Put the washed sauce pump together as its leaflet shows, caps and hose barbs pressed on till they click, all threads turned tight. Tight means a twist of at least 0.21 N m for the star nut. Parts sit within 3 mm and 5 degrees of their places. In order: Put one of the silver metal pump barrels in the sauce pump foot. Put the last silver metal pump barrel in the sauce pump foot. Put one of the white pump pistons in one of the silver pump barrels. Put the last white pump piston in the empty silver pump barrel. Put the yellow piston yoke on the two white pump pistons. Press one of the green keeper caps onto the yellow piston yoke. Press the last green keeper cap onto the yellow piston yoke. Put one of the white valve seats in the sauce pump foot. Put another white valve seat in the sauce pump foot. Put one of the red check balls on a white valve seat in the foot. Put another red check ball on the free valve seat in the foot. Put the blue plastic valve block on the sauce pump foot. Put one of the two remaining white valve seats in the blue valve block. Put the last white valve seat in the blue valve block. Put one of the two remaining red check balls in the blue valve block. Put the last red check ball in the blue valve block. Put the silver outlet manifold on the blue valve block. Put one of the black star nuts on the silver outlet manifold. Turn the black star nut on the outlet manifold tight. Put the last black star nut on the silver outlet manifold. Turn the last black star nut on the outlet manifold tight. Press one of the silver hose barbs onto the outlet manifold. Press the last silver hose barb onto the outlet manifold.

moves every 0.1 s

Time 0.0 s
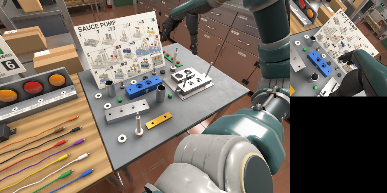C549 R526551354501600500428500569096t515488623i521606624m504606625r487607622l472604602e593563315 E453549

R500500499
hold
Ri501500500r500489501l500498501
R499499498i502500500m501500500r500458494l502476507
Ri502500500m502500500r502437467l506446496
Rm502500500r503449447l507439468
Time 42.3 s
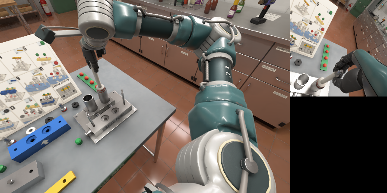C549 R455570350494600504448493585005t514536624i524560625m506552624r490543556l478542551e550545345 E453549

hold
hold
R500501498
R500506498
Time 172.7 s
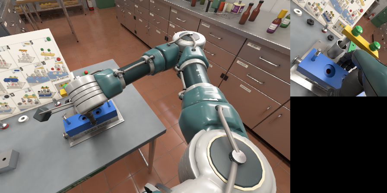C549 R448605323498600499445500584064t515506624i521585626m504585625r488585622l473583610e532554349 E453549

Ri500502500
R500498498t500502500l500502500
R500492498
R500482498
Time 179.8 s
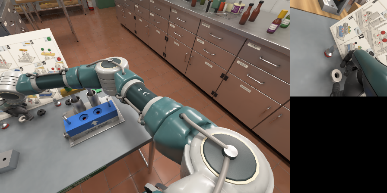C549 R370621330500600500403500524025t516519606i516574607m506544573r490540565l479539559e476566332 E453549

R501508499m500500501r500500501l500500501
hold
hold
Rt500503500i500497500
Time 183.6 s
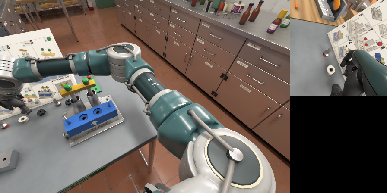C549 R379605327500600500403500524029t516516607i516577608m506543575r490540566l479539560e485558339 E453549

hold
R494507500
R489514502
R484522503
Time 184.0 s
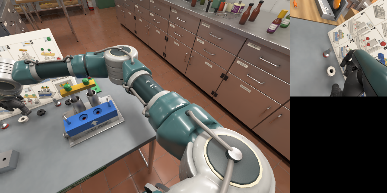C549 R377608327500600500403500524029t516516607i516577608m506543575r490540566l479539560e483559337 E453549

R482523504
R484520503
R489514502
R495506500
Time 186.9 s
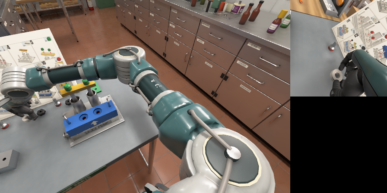C549 R386611324499600500403499524015t517525607i517566609m507544567r491540559l479540554e488561340 E453549

R548470484e537483517
R549470485m500500497l500501498e539486515
R549471488501500499500m500501498r499501499e539485513
R549470492
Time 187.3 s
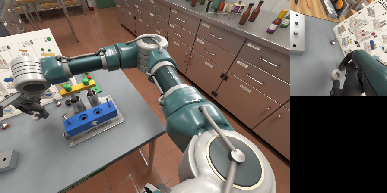C549 R405600319499600501403499524015t517525607i517566609m507544564r490541557l478541552e504555347 E453549

R550471495
R551469498i502492496m500501499r500502499l500501499
R550469502
R550470505500499499500
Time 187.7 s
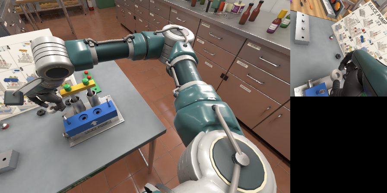C549 R425588319499600500403499525015t517525607i518566609m506545563r490543556l478542551e522550349 E453549

R550472509
R550475511e556492495
R551486512e558498491
R549501511e557504487
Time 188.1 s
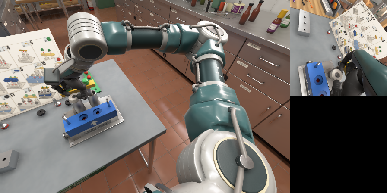C549 R445580324499600500403499524015t517525607i518566609m506545563r490543556l478542551e543547347 E453549

R537523509
R522538506
R509543502
R503538500
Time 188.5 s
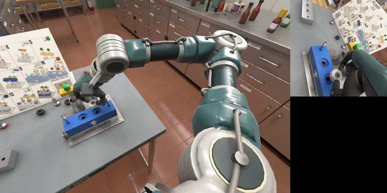C549 R453594326500600500403500524015t517525607i518566609m506545563r490543556l478542551e557552343 E453549

R501527499
R500517499
R500508498
R500503498
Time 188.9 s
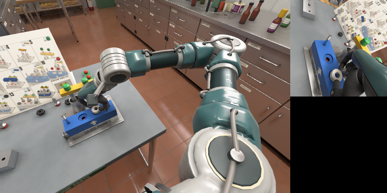C549 R454600326500600500403500524015t517525607i518566609m506545563r490543556l478542551e558554343 E453549

hold
Rt499503498
hold
hold
R499500499501500501500
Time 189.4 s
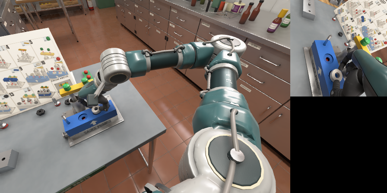C549 R454600326500600500403500524015t517525607i518566609m506545563r490543556l478542551e558554343 E453549

R499501499501500502500
R500502499501500502500
R500501500501500502500
hold
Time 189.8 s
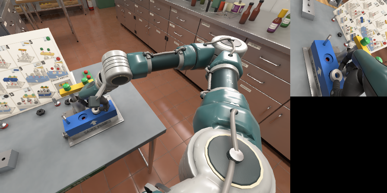C549 R453601327498600501403497524015t517525607i518566609m506545563r490543556l478542551e559555343 E453549

R500501499
R500502499500501501500
R500503499
R500503499
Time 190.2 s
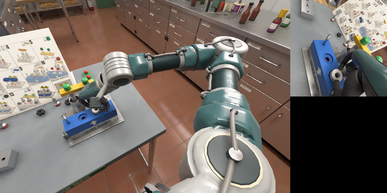C549 R453602327496600501403496524015t517525607i518566609m506545563r490543556l478542551e559555342 E453549

R500503498
R500502498
R500503499
R500503499
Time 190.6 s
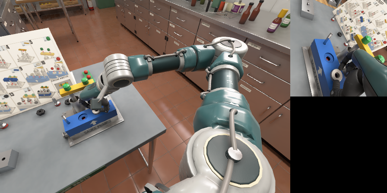C549 R453603327496600501403496524015t517525608i518565609m506545563r490543556l478542551e559556342 E453549

R500503499
R500503499
R500499499
hold
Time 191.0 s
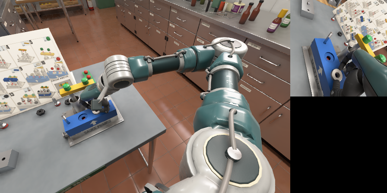C549 R453604327496600501403496524015t517525607i518566609m506545563r490543556l478542551e559556342 E453549

hold
hold
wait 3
Rt499501499i500496498
Rt500499500i500501500
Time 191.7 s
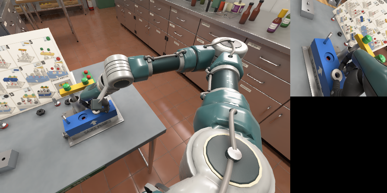C549 R453603327496600501403496524015t517525607i518566609m506545563r490543556l478542551e559556342 E453549

hold
Rt500498500i500502500
R500500498t499496500i499506500m500499503r500499502l500499501
Rt499493500i498509500m500499506r500496504l501497503
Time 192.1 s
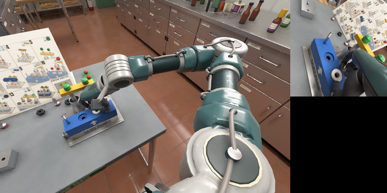C549 R453604327496600501403496524021t516522607i517570608m506545564r490542557l478541551e559556342 E453549

Rt500496499i499507499r500499505l500499504
Rm500500506r500499503l500499503
Rm500500505r500501505l501499506
Rm500499505
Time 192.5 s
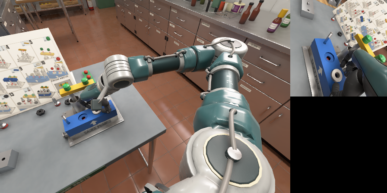C549 R453604327496600501403496524026t517518606i517575608m506544572r490541563l479539557e559556342 E453549

R500493499
R499484498r500500502
R497472496500499500500
R493462491i499501500r500499501
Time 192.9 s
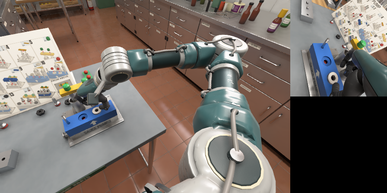C549 R453598326496600501403496524026t517518606i517575608m506543574r490541565l479539559e559554343 E453549

R483461484500498500500t499498500i499502500r500499501
R472468474499497499500
R464484467498497499500e452490514
R460499464498497500500e448495511
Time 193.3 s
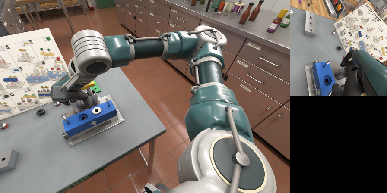C549 R441586316497600499402497521028t516517607i516577608m506543574r490540566l479539559e544551347 E453549

R460510463498497500500e445501507
R460514463498496500500e446504504
R460515464498496500500
R460516464498497500500
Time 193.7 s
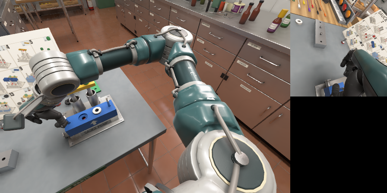C549 R427591304497600497401498516028t516517607i516577608m506543574r490540566l479539559e521551349 E453549

R460516464498497500500
R461517463498497500500
R461516464498496500500e452509487
R460516464498496500500e453507484
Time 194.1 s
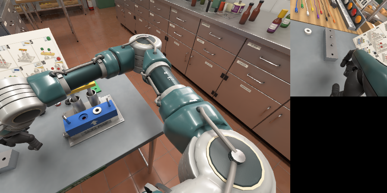C549 R409598288499600494401499510028t516517607i516577608m506543574r490540566l479539559e499555345 E453549

R460515464498497501500
R460516464498497501500
R461516464498497500500
R461516464498497500500
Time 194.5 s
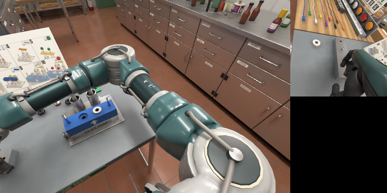C549 R393604274500600491400500506028t516517607i516577608m506543574r490540566l479539559e481558336 E453549

R460516464498497500500
R460516464498497501500e464509469
R461516466498497501500
R464515467498497501500
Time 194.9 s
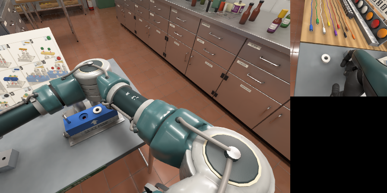C549 R377611260500599488400500501028t516517607i516577608m506543574r490540566l479539559e466562324 E453549

R468513471498497500500
R473510476
R480508483499498501500
R487506487
